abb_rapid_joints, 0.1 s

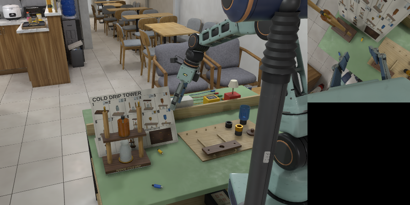R joints -25 18 9 97 13 53 -46, 453 338 299, 7 31 -95, 95 -30 -3, 76. Torso joints 330. Base. Camera -659 359 805, 91 6 -41, 6 -100 -2
MoveAbsJ [-24.5,18.0,8.9,96.6,13.1,53.1,-46.2], vmax, fine, tool0;
g_MoveTo 76.0;
Set_torso [330.3];
Set_base [0.0,0.0,0.0];

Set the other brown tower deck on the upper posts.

MoveAbsJ [-16.7,19.1,10.2,100.2,17.3,52.0,-62.7], vmax, fine, tool0;
Set_base [-0.1,-0.1,0.0];
